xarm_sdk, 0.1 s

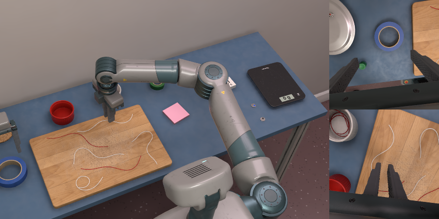R 669 -4 86, 6 -4 -100, -98 -17 -5, 17. L 600 404 170, 0 0 -100, 0 -100 0, 128. Camera -355 383 1463, 55 -33 -77, -44 -89 7
right.set_servo_cartesian([669.5, -3.6, 85.8, -177.1, -2.8, -80.2])
right.set_gripper_position(113)
left.set_servo_cartesian([599.7, 404.1, 170.4, 179.9, 0.1, 0.0])
left.set_gripper_position(850)

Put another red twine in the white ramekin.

right.set_servo_cartesian([634.6, 13.8, 80.8, -178.6, -1.3, -91.2])
left.set_servo_cartesian([599.7, 404.0, 170.4, 180.0, 0.1, 0.0])
